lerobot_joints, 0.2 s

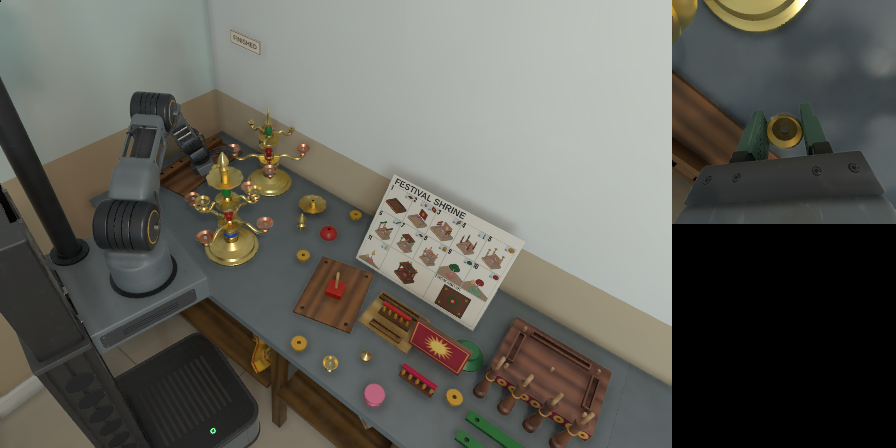R joints -51 62 80 -37 35 -81, 461 387 834, 36 -11 -93, -30 -95 0, 39. Torso joints 575. Base. Camera -87 -790 1879, 51 50 -70, 76 -64 9
{"j1.pos": -50.7, "j2.pos": 62.3, "j3.pos": 80.1, "j4.pos": -37.4, "j5.pos": 34.8, "j6.pos": -81.2, "grip.pos": 42, "t1.pos": 575.5, "forward.pos": 0.0, "left.pos": 0.0, "turn_left.pos": 0.0}

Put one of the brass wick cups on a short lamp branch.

{"j1.pos": -49.1, "j2.pos": 54.2, "j3.pos": 86.5, "j4.pos": -35.9, "j5.pos": 35.9, "j6.pos": -84.5, "grip.pos": 38, "t1.pos": 575.5, "forward.pos": 0.0, "left.pos": 0.0, "turn_left.pos": 0.0}
